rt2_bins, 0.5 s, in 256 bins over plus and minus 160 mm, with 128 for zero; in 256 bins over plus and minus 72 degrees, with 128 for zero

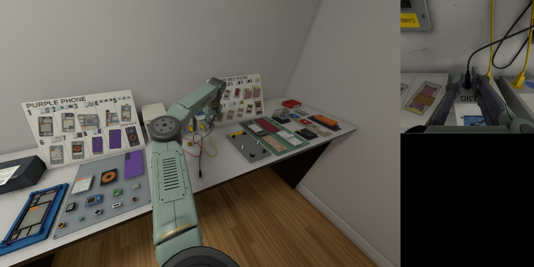R 921 -53 876, 19 9 -98, -39 92 0, 19. Base. Camera 243 1 1320, 80 0 -61, 1 -100 0

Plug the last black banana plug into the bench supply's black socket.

0 104 129 171 118 127 170 176 128 128 128
